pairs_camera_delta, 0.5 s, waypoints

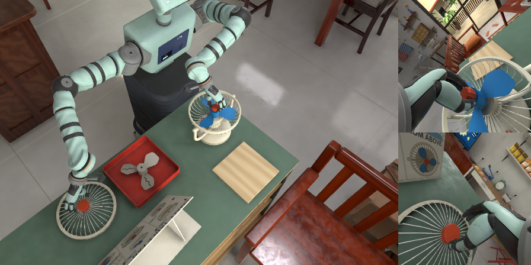R -451 267 1163, -1 53 85, -55 71 -45, 58, tips 12 4 105, 18 74 106, 3 75 106. L 66 -108 1303, 0 52 85, -88 -41 25, 24, tips 13 -22 104, 17 -58 105, 3 -58 105. Base. Camera 1230, 1 -53 -85

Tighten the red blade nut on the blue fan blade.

R: position x=+0 y=+0 z=+0 grip=+1 thumb thumb_x=+0 thumb_y=+0 thumb_z=+0 index index_x=+0 index_y=+0 index_z=+0 middle middle_x=+0 middle_y=+0 middle_z=+0 | L: position x=+0 y=-1 z=+2 rotation rx=-0.4 ry=+32.8 rz=+53.7 grip=-15 thumb thumb_x=+0 thumb_y=-10 thumb_z=-3 index index_x=+0 index_y=+7 index_z=-2 middle middle_x=+0 middle_y=+4 middle_z=-1 | base forward=+0 left=+0 turn_left=+0.0
